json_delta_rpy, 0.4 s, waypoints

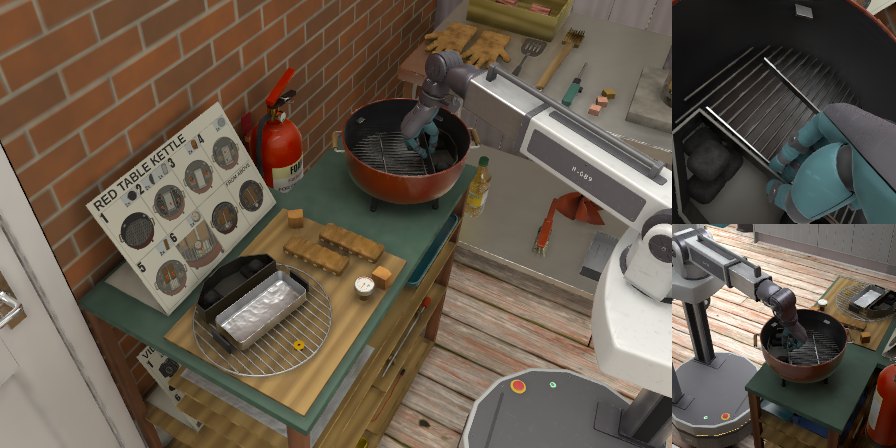R 610 -235 1005, -36 -20 -91, 76 51 -41, 5, tips 15 37 122, 23 57 122, 5 56 123, -7 29 64, -17 31 56. Base. Camera 315 977 1981, 29 -64 -71, -91 -42 1

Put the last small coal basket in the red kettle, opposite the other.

{"arm": {"position": {"x": 0.1, "y": 0.0, "z": 0.0}, "rotation": {"roll": 0.1, "pitch": 0.0, "yaw": 0.0}, "grip": 0.16, "thumb": {"thumb_x": 0.0, "thumb_y": -5.4, "thumb_z": -0.6}, "index": {"index_x": 1.0, "index_y": 5.0, "index_z": 1.0}, "middle": {"middle_x": 1.0, "middle_y": 5.6, "middle_z": 0.0}, "ring": {"ring_x": -1.0, "ring_y": 1.0, "ring_z": 6.0}, "little": {"little_x": -1.2, "little_y": 0.8, "little_z": 12.3}}}
